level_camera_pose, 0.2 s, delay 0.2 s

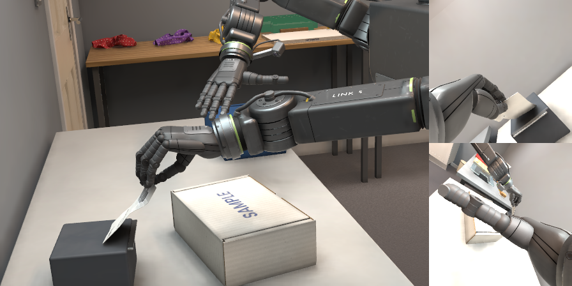R 16 307 1151, -5 99 -13, -35 -14 -93, 81, tips 103 1 27, 22 121 81, 4 129 86, -15 122 82, -32 104 71. L -114 310 859, -63 78 -4, 77 63 5, 0, tips 13 -35 103, 18 -44 105, 3 -47 104, -11 -42 101, -23 -43 92. Base. Camera 1270, -2 29 96, 100 7 0
R504577538495599487465486407081t500500500i500500500m500500500r500500500l500500500 L472578465437578496577563505000t500500500i500500500m500500500r500500500l500500500 B500500500

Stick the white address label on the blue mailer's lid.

Rt499500500i500501498l500500499 L478567465437578496578563505000t501495498i500507497m501503499l500501500
